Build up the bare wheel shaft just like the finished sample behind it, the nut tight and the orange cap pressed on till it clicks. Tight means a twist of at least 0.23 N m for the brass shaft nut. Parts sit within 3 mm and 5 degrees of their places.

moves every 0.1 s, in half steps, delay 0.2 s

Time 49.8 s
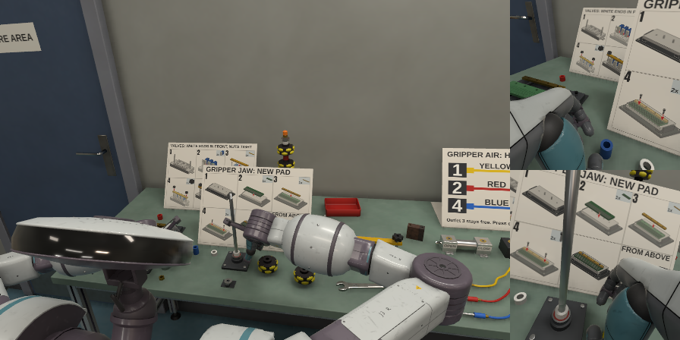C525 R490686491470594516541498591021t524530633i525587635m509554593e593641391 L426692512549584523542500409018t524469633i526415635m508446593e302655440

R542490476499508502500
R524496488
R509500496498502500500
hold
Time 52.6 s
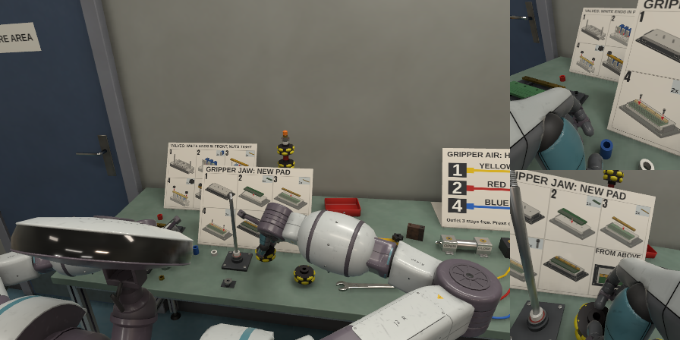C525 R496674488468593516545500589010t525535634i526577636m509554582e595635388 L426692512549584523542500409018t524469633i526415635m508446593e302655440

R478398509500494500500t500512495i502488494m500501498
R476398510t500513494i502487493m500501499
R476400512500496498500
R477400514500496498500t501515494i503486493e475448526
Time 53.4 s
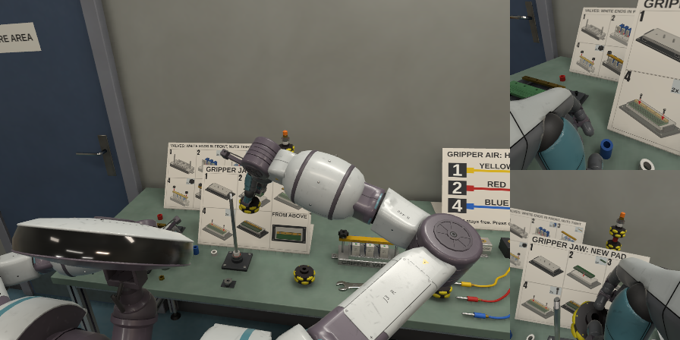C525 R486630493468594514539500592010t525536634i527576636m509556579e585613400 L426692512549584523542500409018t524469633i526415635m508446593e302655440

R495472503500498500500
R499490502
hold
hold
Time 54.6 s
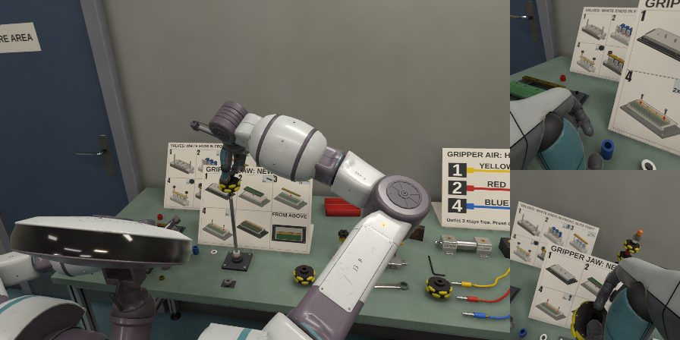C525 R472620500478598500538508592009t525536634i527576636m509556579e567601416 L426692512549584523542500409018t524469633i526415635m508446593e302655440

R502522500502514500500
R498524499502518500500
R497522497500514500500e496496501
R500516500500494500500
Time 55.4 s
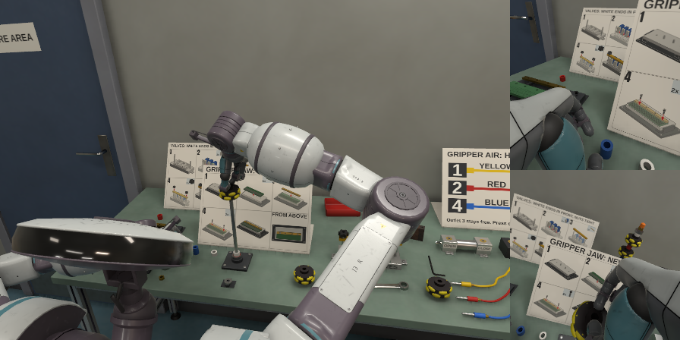C525 R472627500479598500534507594009t525536634i527576636m509556579e569605415 L426692512549584523542500409018t524469633i526415635m508446593e302655440

R500510498500520500500
R499506496500520500500
hold
hold
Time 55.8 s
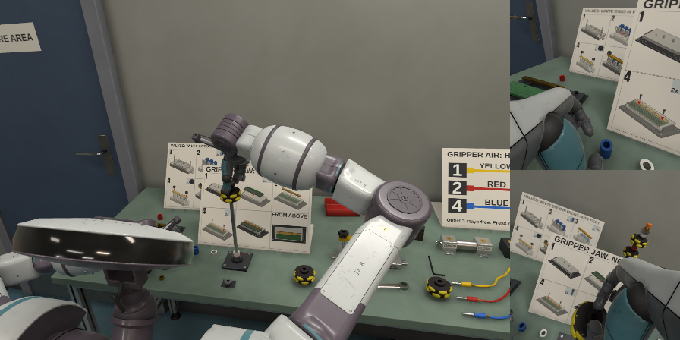C525 R472629500479598501537508592009t525536634i527576636m509556579e569605416 L426692512549584523542500409018t524469633i526415635m508446593e302655440

R500500500
R498502500500500502500t500514493i501487494 L502500501
R498512500501500506500t500513494i501488495 L510504506
R502528500504500509500t500512494i501489495 L519510512
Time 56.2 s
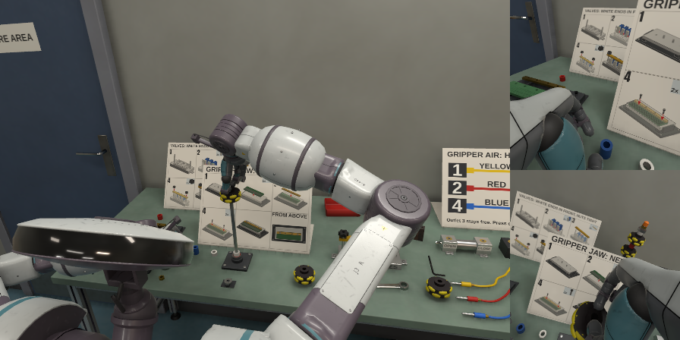C525 R472629500478598501538508592009t525536634i527576636m509556579e569606416 L426692512549584523542500409018t524469633i526415635m508446593e302655440

R502558500506502515500t501511494i502490495 L528520516
R502582500506502517500t501510495e537560481 L531526517t500499500i500501500
R502598501505500511500e529560483 L522528513t500495500i500505500
R500604502501500506500i502491496e519554492 L506526507500500500500
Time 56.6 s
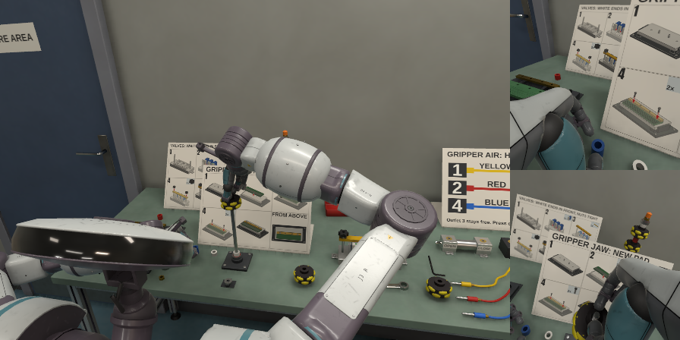C525 R472641500469595505538508592010t524536634i526576636m509556579e575615413 L432696515549584523542500409018t524468633i526415635m508446593e307658445

R496606501 L500516500i500505500
R499606502 Li500505500
R499602502 Lt500499500
R499592502 Lt500498500i500505500
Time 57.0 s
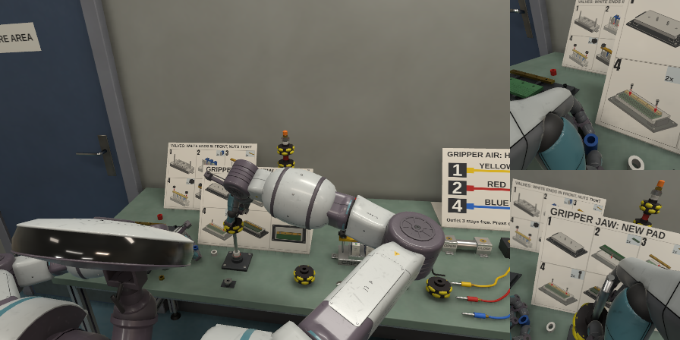C525 R472663500467594506538508592010t524536634i527576636m509556579e578627411 L433699516549584523542500409010t524464633i526422635m508446593e308660445

R499566502 Lt500500501i500500501
R499540502t501507497i501493497 Lt500499499i500502499m500500499
R499518502t500503499i500498499 Lt501496498i501504497m500501496
Rt500499500i500501500 Lt501494497i501507496
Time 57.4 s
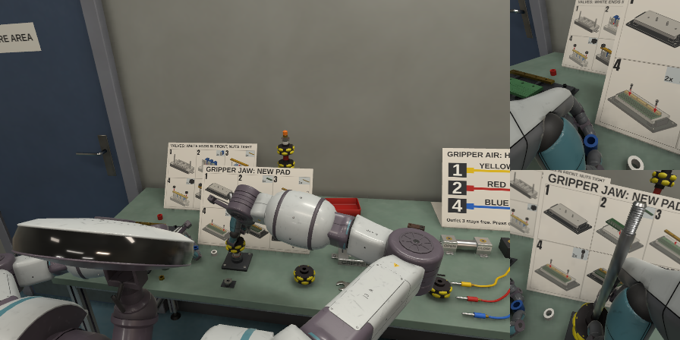C525 R472678499467594506538508592010t524536634i527576636m509556579e579635411 L433699516549584523542500409008t524463633i526424636m508446593e308660445

Lm500500496
R499502502t500499500i500502500 Lt501493498i501507498m500500496
Rt500498500 Lm500500496
Rt500496500i499503500 Lm500500496
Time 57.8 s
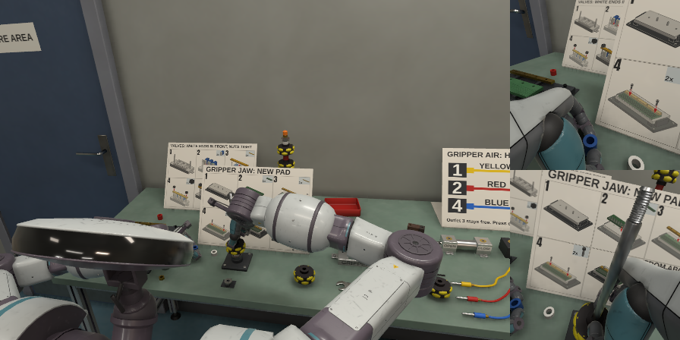C525 R472679500467594505538508592011t524535634i527577636m509556579e579635411 L433699516549584523542500409006t524462632i527426634m508446588e308660445

Rt501492501i499508500m500499504 Li501506498m500500496
Rt500496500m500500507 Lt500496499i500503499m500500496
Rt500500499m500500507 Lt500497499m500500496
Rt500503499m500500508 L500498500m500499498
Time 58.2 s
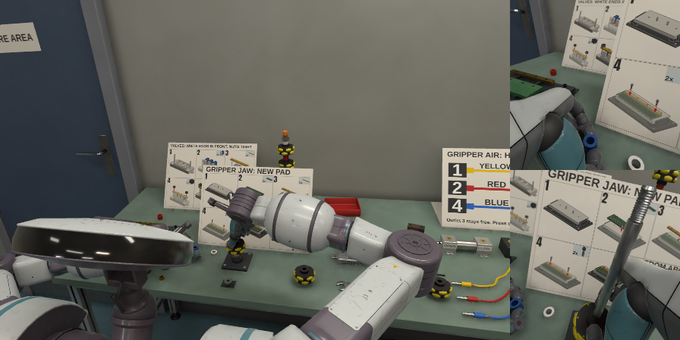C525 R472679500467594505538508592021t524528634i526584636m509555582e579635411 L433699516549584523542500409006t524462633i527426635m508446582e308660445

Rm500499506 L500482500500504500500m500498498
R502498500t501500500i499502499m500499505 L502462500500510500500
R515492494t500499500 L509434496500516500500
R534486486m500500502e522488472 L519410492500522500500e497460505
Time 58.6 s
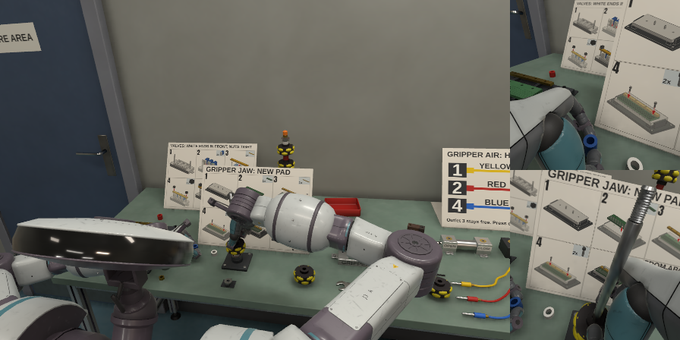C525 R472679500467594505538508592019t524530633i526586636m509554591e579635411 L433695516550584521539500408007t524462633i527425635m508444579e307658445

R562476475500502500500e541484449 L532398486500524500500t501496499e503452512
R584472466500504500500e555486428 L539396483500522500500i501504498e513456520
R600478460500508500500e558494416 L546400479500520500500t501495498i501505498e522462526
R603486459502512500500e557498411 L550402478500522500500t501494498e527462527
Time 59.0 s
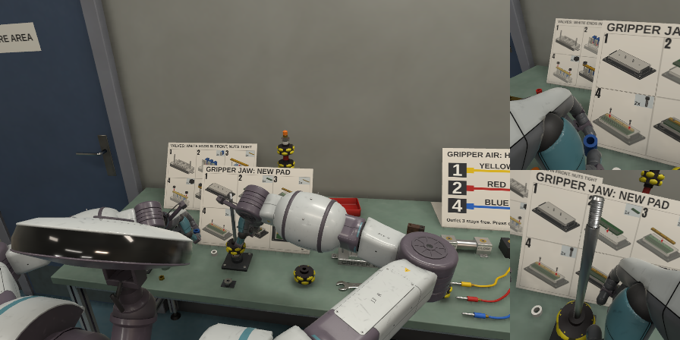C525 R484675495467594506539508592021t524530633i525587635m509554593e587633401 L439674513553584513524500403007t524462633i527425635m508444579e308649447

R603494459502516500500e552500408 L551402480500522500500e532462530
R603498459500518500500e546502407 L550404478498520500500t501493498i501506498e534458531
R605500459500518500500e542504406 L552404477498520499500t501495499i501505498m500500499
R606500461502518500500e539504403 L552404477500520498500t500497499i500504498
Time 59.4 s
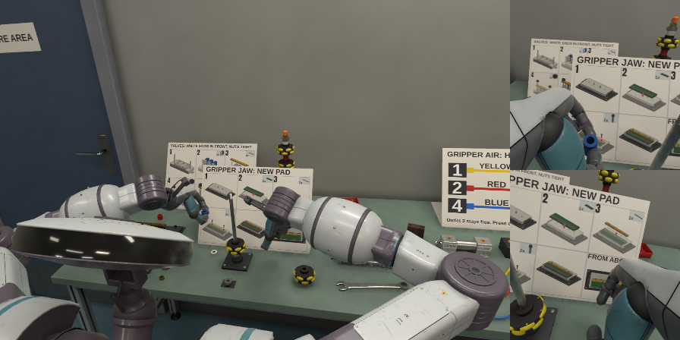C525 R507673486468594511549506587021t524530633i525587635m509554593e598633380 L450653508554584504508500400006t524462633i527426635m508444579e315641454

R605502459502520500500e529502407 L550408478500518500500m501500500
R603500459500520500500e527500405 L548412478500518500500t500496499m500500501
R603498459500518500500 L537432483500514500500i501504499
R603502459502518500500 L522460491500510500500
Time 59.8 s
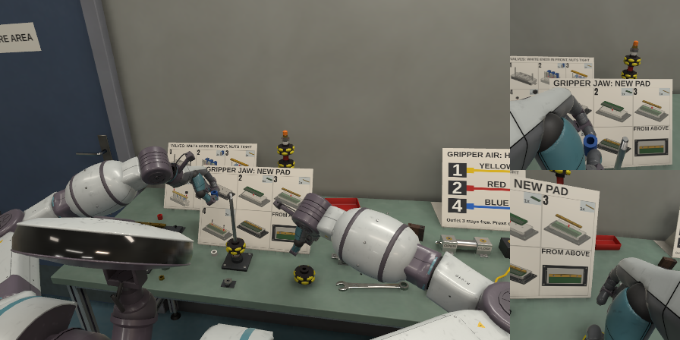C525 R530672477470594517562505579021t524530633i525587635m509554593e605633359 L462633503554584497494500400007t524462633i527426635m509444579e325631460

R604500461502520500500 L509480496
R604500461502520500500 L502494500
R603500459501518498500
R605500459500518498500
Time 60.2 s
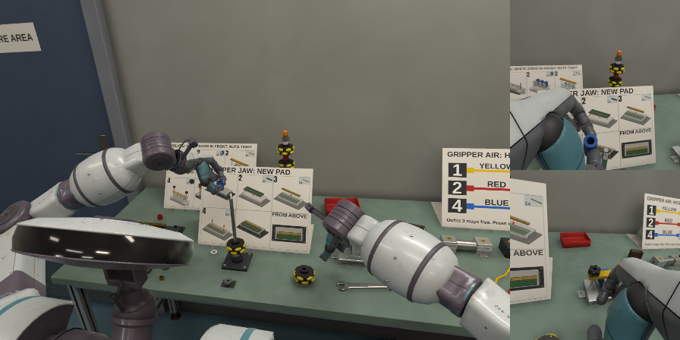C525 R553673468472593523572504569021t524530633i525587635m509554593e608635338 L465627501554584494489500401007t524462633i527425636m508444579e328629462

R605500459500520500500
R603500459502520500500
R603500459501518498500
R603500459501518498500
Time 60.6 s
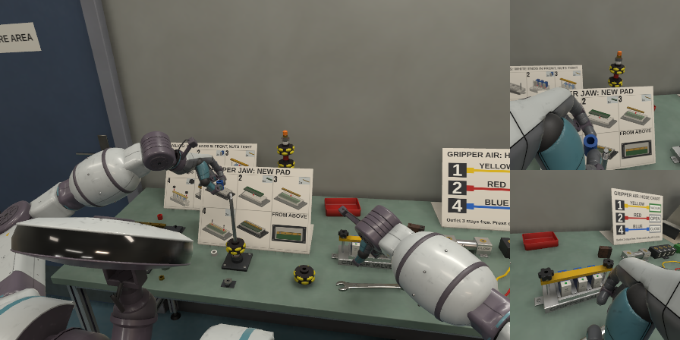C525 R576673459476593527581504558021t524530633i525587635m509554593e608635321 L465627501554584494489500401007t524462633i527425636m508444579e328629462

R604500461502520500500
R604502461502520500500
R604504461501520498500e491502453
R602510464501520498500e493506461
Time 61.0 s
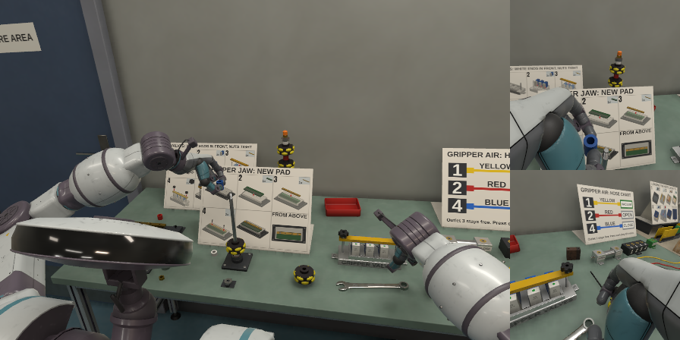C525 R599673451481593532589503546021t524530633i525587635m509554593e606634307 L465627501554584494489500401007t524462633i527425636m508444579e328629462

R594528472501522498500e495504470
R582542481501522498500e498500482
R548546495501516498500e500500498
R515542505501510498500e502502510
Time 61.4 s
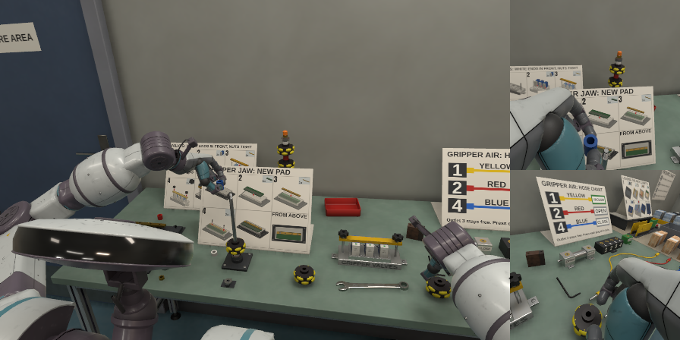C525 R620678444487593535595501532021t524530633i525587635m509554593e604635301 L465627501554584494489500401007t524462633i527425636m508444579e328629462

R499526506e502502508
Re501502504
hold
hold
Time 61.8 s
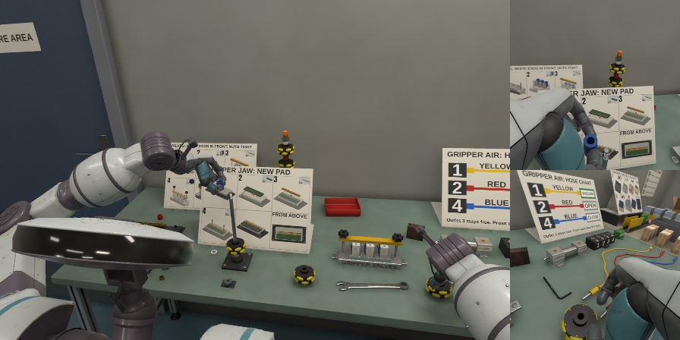C525 R622684445489593536596500527021t524530633i525587635m509554593e605635301 L465627501554584494489500401007t524462633i527425636m508444579e328629462

L528504496
L552508492500500498500
L542514494t501496499i500505498
L516516498500498500500
